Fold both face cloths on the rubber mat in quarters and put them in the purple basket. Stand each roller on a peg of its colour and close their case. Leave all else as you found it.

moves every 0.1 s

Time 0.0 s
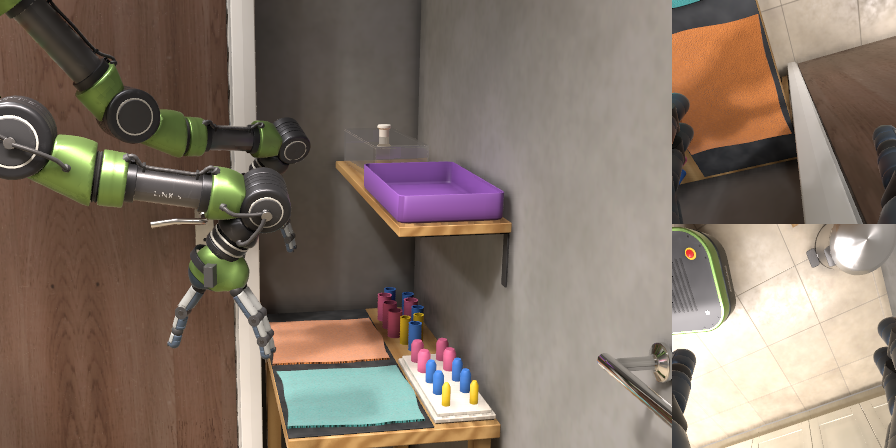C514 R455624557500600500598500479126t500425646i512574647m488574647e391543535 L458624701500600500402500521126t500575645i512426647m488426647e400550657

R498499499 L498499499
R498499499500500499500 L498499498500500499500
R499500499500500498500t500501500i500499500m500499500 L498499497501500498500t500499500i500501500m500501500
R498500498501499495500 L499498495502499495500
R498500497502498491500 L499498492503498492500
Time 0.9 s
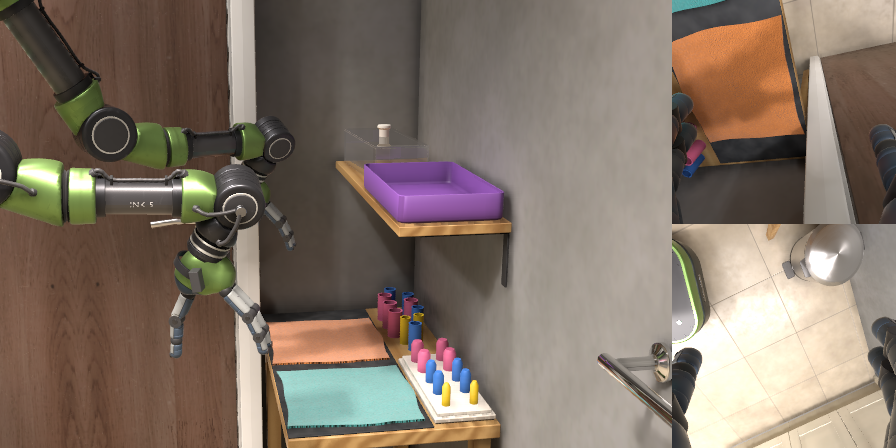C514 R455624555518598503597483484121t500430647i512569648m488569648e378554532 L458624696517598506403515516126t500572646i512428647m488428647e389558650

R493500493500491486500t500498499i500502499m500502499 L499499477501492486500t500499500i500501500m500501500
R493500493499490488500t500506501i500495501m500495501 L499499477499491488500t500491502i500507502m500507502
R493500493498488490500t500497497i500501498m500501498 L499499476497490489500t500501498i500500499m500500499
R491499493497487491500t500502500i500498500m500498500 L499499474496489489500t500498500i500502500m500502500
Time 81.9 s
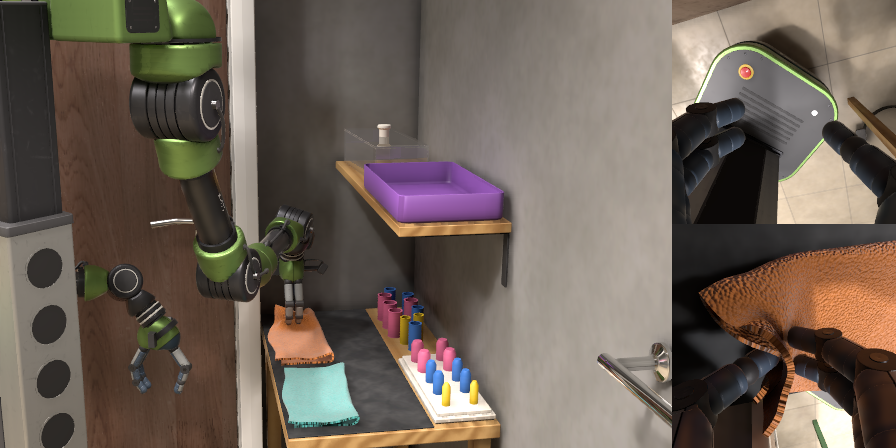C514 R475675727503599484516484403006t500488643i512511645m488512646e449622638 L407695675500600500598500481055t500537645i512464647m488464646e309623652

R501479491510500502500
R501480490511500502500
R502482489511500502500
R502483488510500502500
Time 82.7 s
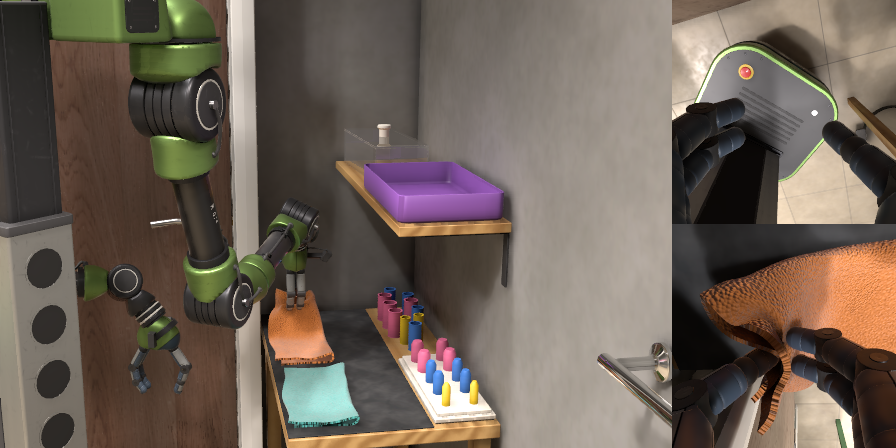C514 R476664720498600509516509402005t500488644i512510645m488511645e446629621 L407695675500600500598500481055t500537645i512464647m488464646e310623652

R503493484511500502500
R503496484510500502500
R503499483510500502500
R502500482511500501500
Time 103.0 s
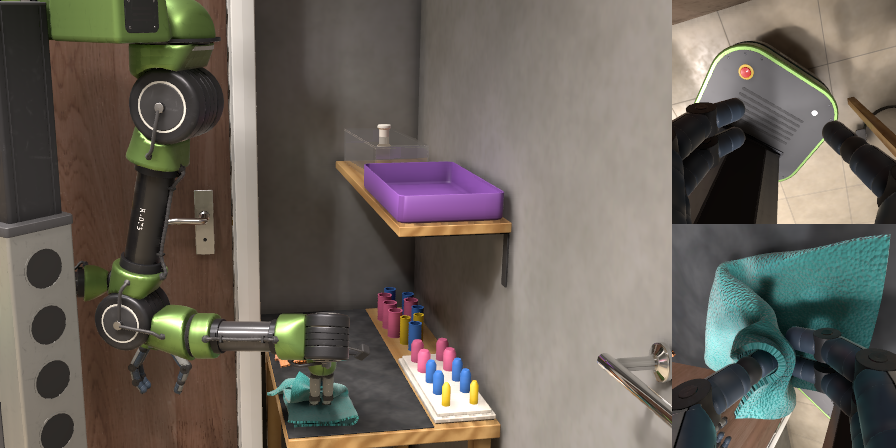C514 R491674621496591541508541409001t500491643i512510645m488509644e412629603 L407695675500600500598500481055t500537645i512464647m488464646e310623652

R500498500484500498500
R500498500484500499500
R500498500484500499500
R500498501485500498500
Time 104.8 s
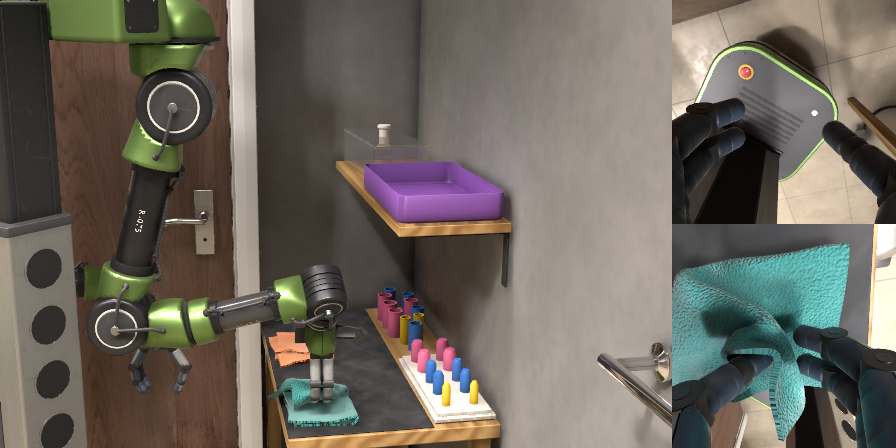C514 R492673619499600503509503400017t500482645i512517647m488517647e408629595 L407695675500600500598500481055t500537645i512464647m488464646e310623652

R501500496498500500500t500495500i500505500m500504500
R501500495497500500500m500503500
R501500495t500497500i500503500m500504500
R500500495497500499500t500496500i500504500m500504500
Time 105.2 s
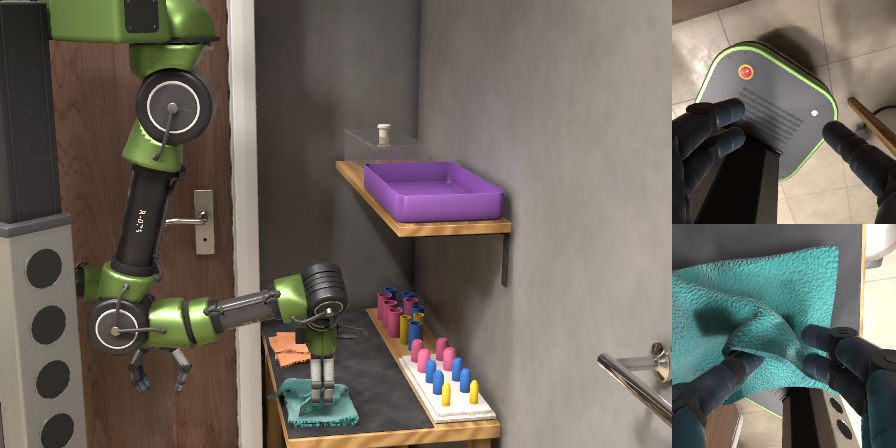C514 R492673618499600500509500400027t500477646i512521647m488521647e409629595 L407695675500600500598500481055t500537645i512464647m488464646e310623652

R500500496
R500500496497500499500t500497500i500504500m500503500
R501500495t500498500m500503500
R501500495498500500500t500497500i500504500m500504500
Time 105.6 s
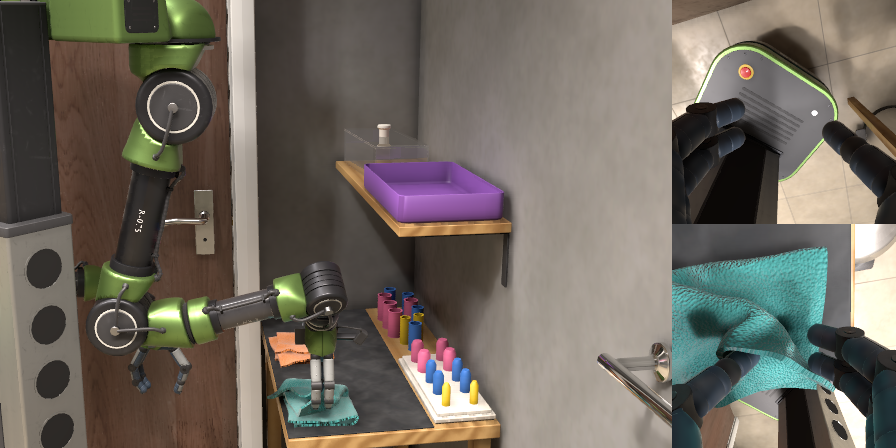C514 R492673616500600497509497400034t500473646i512526647m488525647e408629595 L407695675500600500598500481055t500537645i512464647m488464646e310623652

R501500495498500500500t500497500
R501500495497500500500t500496500i500503500m500504500
R501500495i500503500
R501500495498500499500t500497500i500503500m500504500
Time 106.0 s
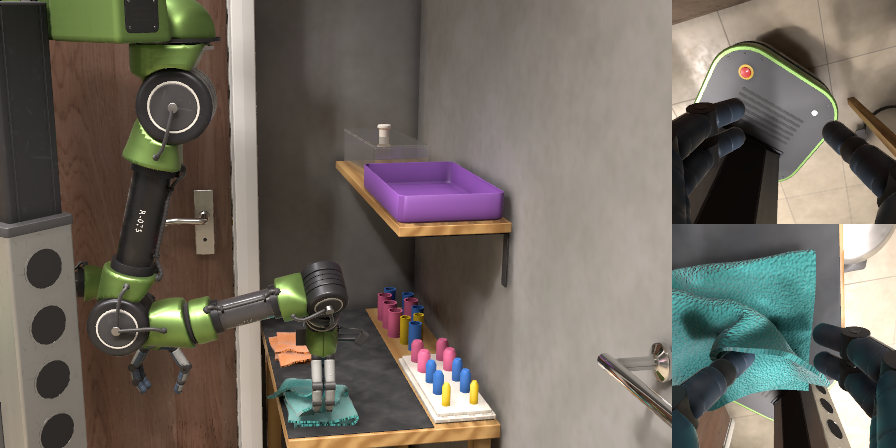C514 R493673614500600495509495401042t500469646i512529647m488529647e409629595 L407695675500600500598500481055t500537645i512464647m488464646e310623652

R501501495498500499500t500497500i500503500
R501501494t500496500i500504500m500503500
R502501494498500500500m500503500
R502501494498500500500t500497500i500504500m500504500
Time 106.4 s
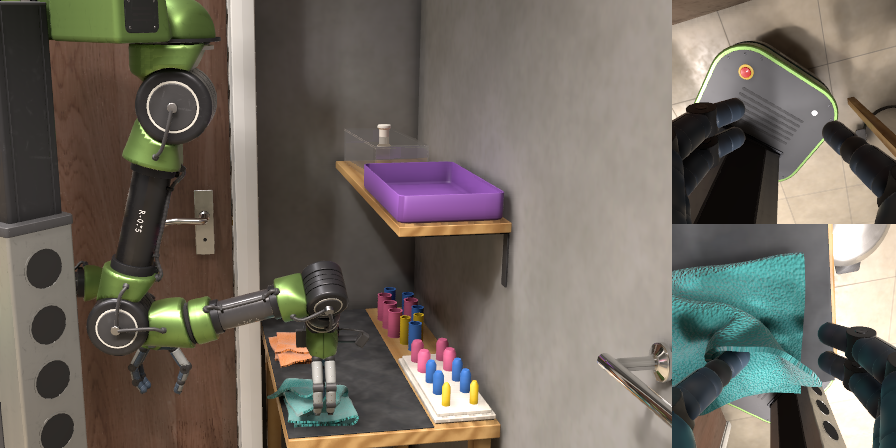C514 R493674613501600493509493401050t500466646i512533647m488533647e409629595 L407695675500600500598500481055t500537645i512464647m488464646e310623652

R502501494498500500500m500503500
R502501494498500500500t500497500i500503500m500503500
R502501493498500500500t500498500
R502501493498500499500t500498500
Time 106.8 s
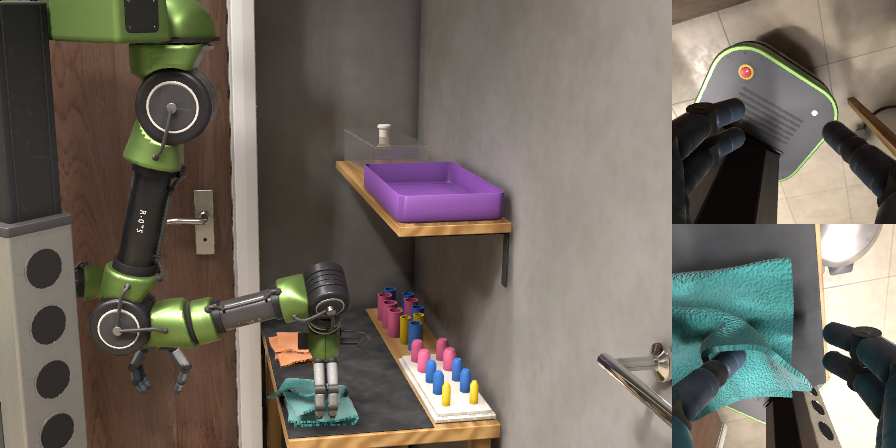C514 R494674610501600490509490401055t500463646i512536647m488536647e410629596 L407695675500600500598500481055t500537645i512464647m488464646e310623652

R502501493
R502501492498500500500t500499500i500501500m500501500
R503501492
R503501491498500500500t500499500i500501500m500501500
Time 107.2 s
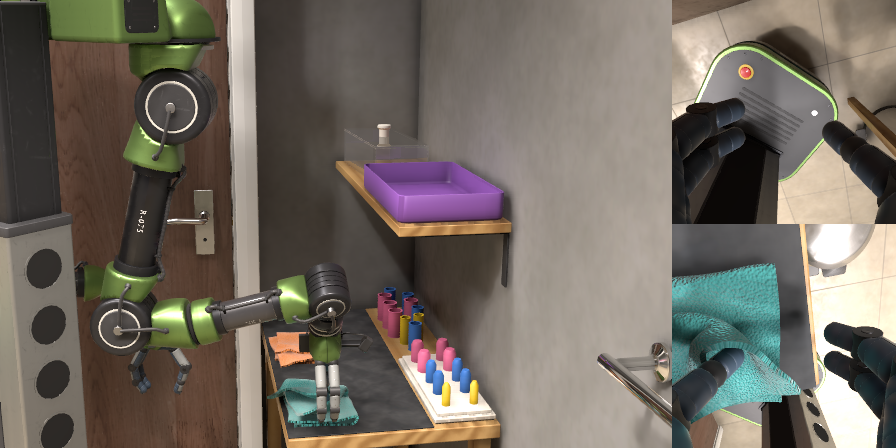C514 R495675608501599488509488401057t500462646i512537647m488537647e410629596 L407695675500600500598500481055t500537645i512464647m488464646e310623652

R503501491i500501500m500501500
R503501491
R504501491499500500500
R504501491
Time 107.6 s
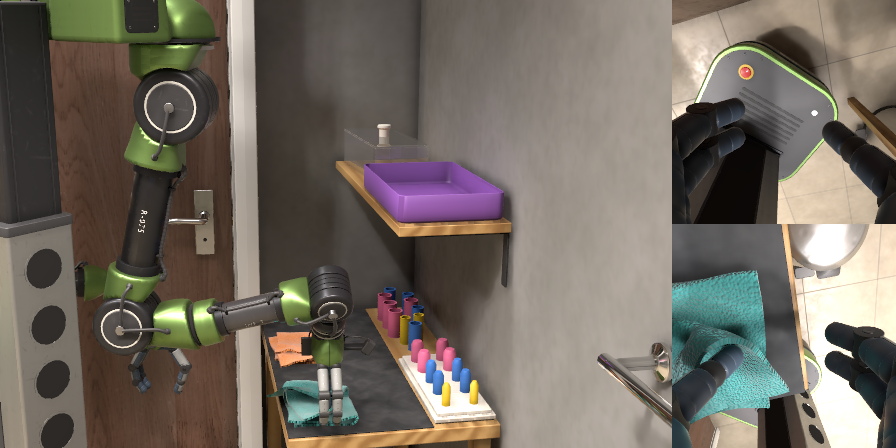C514 R496675605502599487509487401058t500461646i512537647m488537647e411629597 L407695675500600500598500481055t500537645i512464647m488464646e310623652

hold
R501500497499500500500
hold
hold
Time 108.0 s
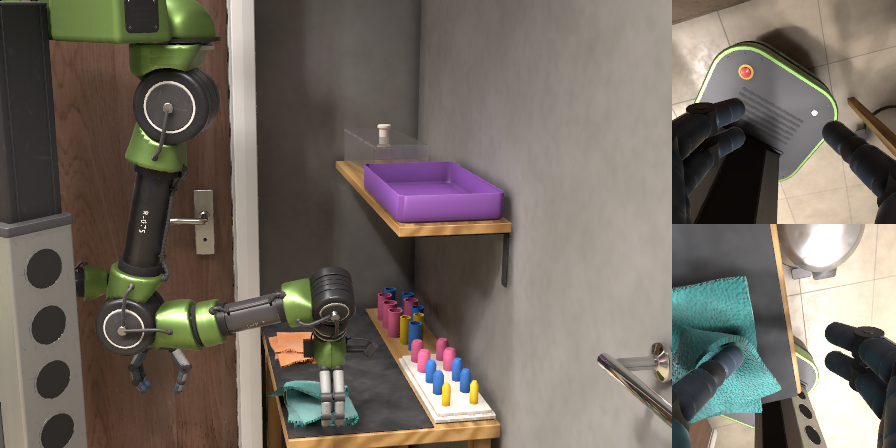C514 R497675603502599486509486401058t500461646i512537647m488537647e412630598 L407695675500600500598500481055t500537645i512464647m488464646e310623652

hold
R500498499
R499496499
R498491498
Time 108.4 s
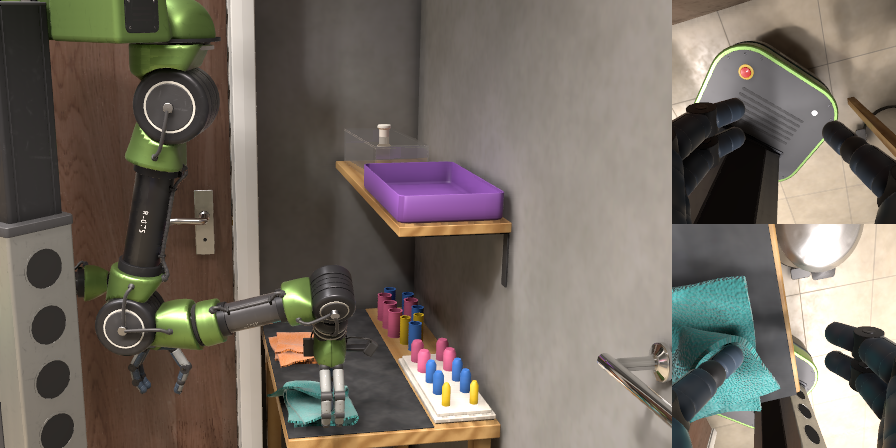C514 R497674603502599486509486401058t500461646i512537647m488537647e412630598 L407695675500600500598500481055t500537645i512464647m488464646e310623652

R497487498
R495484498
R494482499
R494481502502501500500
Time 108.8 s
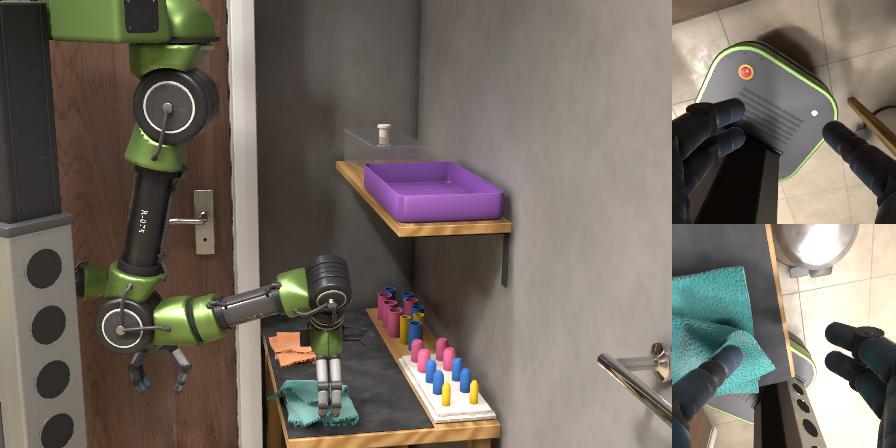C514 R495669603502599486509486401058t500461646i512537647m488537647e412629598 L407695675500600500598500481055t500537645i512464647m488464646e310623652

R493482506503503500500
R492483512505505500500
R491485517507507501500
R491486521508509501500
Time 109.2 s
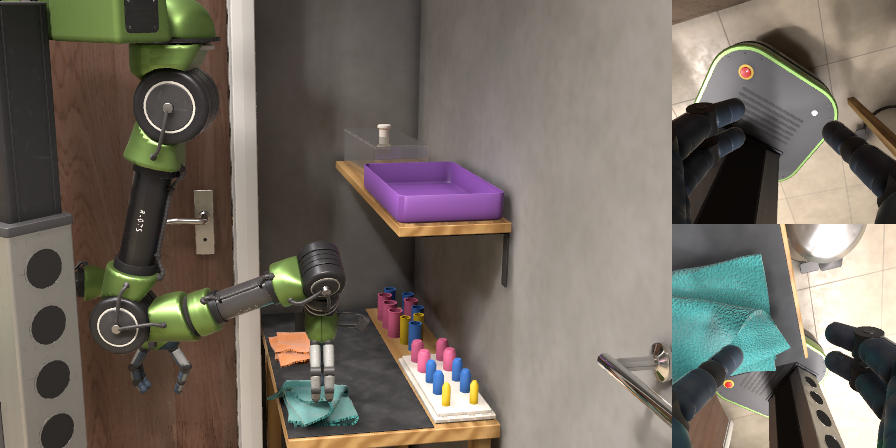C514 R492663607501600492502492400058t500461646i512537647m488537647e410629598 L407695675500600500598500481055t500537645i512464647m488464646e310623652

R491489520507509501500
R494493514505506500500
R497497507
hold
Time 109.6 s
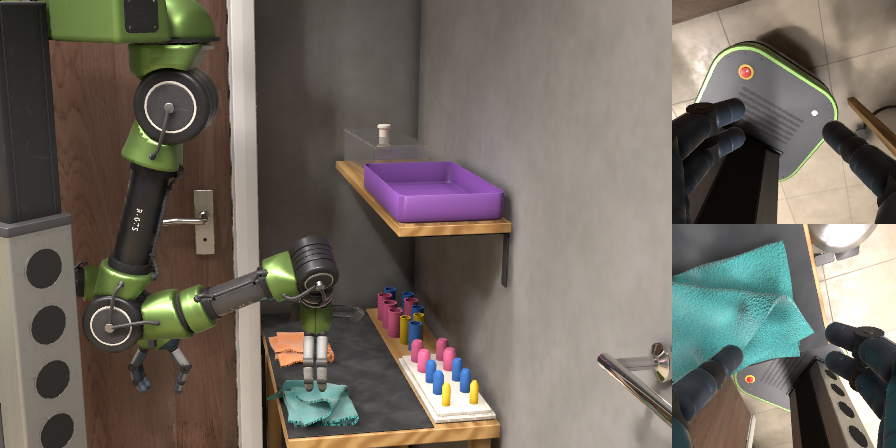C514 R491661612500600497496497400058t500461646i512537647m488537647e407628597 L407695675500600500598500481055t500537645i512464647m488464646e310623652

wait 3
L500499500
L500498500
hold
hold
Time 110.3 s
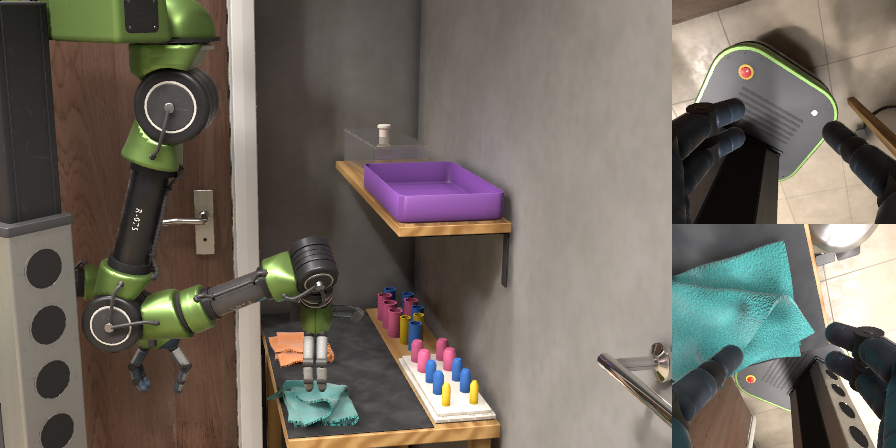C514 R491661612500600498496498400058t500461646i512537647m488537647e407628597 L407695675500600500598500481055t500537645i512464647m488464646e310623652

hold
hold
R501500500 B499500500
R503500501 B498502500
R506500501 B496504500
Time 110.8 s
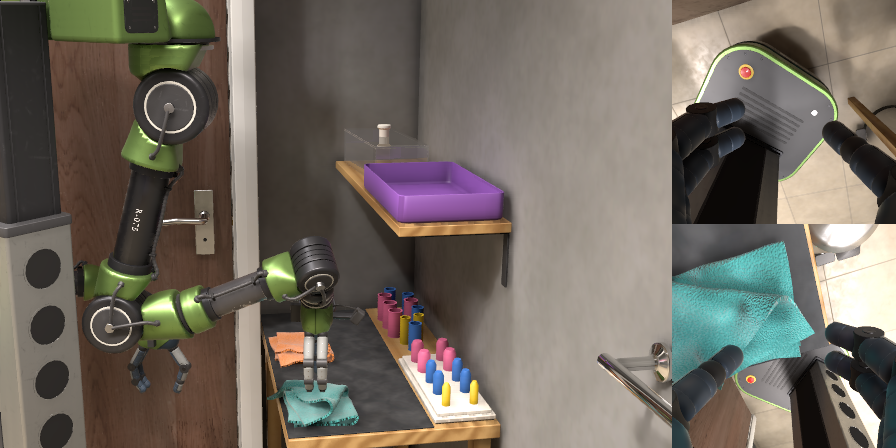C514 R491661612500600498496498400058t500461646i512537647m488537647e407628597 L407695675500600500598500481055t500537645i512464647m488464646e309623651

R508499501 B494506500
R510499502 B492507500
R513499502 B491508500
R515500502 B491509501
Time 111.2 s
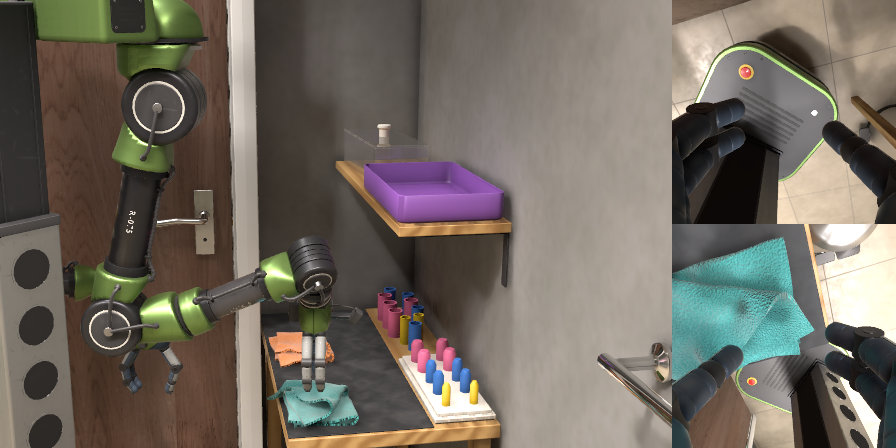C514 R490661612500600498496498400058t500461646i512537647m488537647e406629596 L402695674500600500598500481055t500537645i512464647m488464646e305623651

R518500502 B490510501
R519500503 B489511500
R519499503 B489511500
R518499503 B489510500
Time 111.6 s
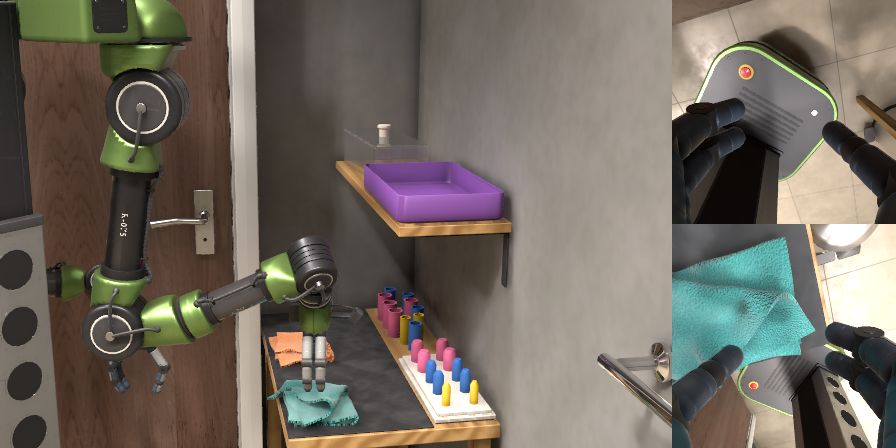C514 R490661612500600498496498400058t500461646i512537647m488537647e407631595 L396695673500600500598500481055t500537645i512464647m488464646e299623650

R518499503 B489510500
R517500502 B490510500
R516500502 B491509500
R514500502 B492507500
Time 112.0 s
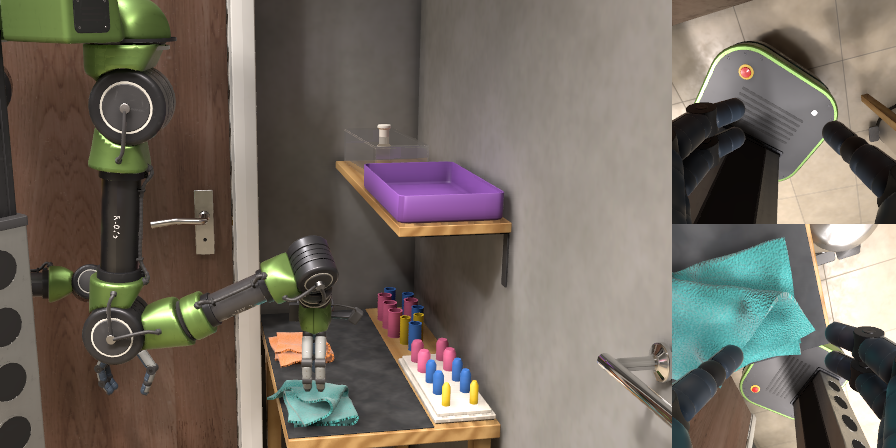C514 R490661612500600498496498400058t500461646i512537647m488537647e407632594 L390695672500600500598500481055t500537645i512464647m488464646e293623649

R511500502 B494506500
R509500501 B496504500
B497503500
R503500500
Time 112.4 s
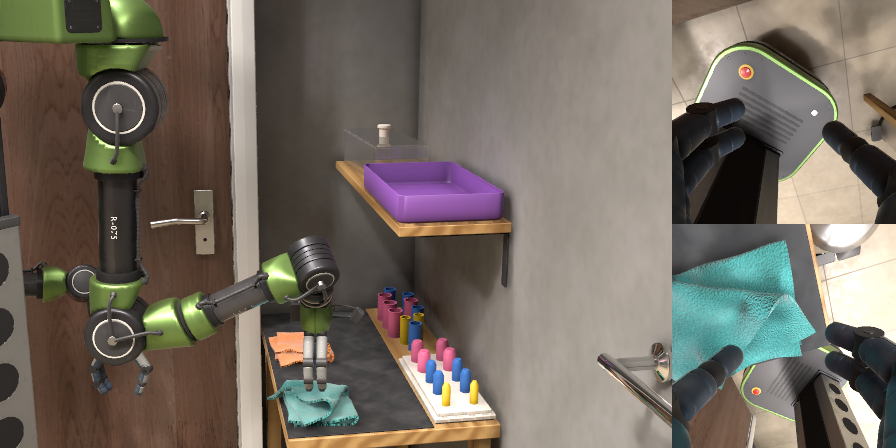C514 R490661612500600498496498400058t500461646i512537647m488537647e408632593 L387695672500600500598500481055t500537645i512464647m488464646e290623649

hold
hold
hold
R498500501499499500500
